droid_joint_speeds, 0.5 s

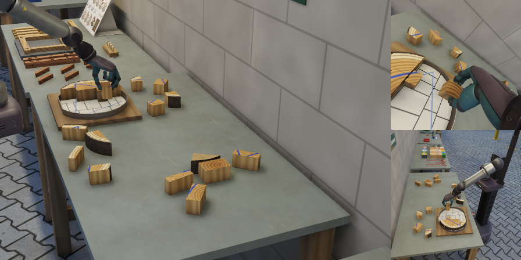R joints -65 57 -54 100 41 19 22, 575 174 124, 0 0 -100, 93 -38 0, 31, tips 15 23 124, 23 69 125, 6 69 125, -10 43 56, -22 42 51. Torso joints 770. Base. Camera -391 -1579 892, 56 70 -44, 78 -62 1

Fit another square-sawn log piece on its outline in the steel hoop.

[-0.03, 0.10, -0.03, -0.18, -0.04, 0.10, 0.09, 0.83, 0.000, 0.000, 0.000, 0.000, 0.000, 0.000, 0.000, 0.000, 0.000, 0.000, 0.000, 0.000, 0.000, 0.000, 0.000, 0.000, 0.000, 0.000, 0.000]
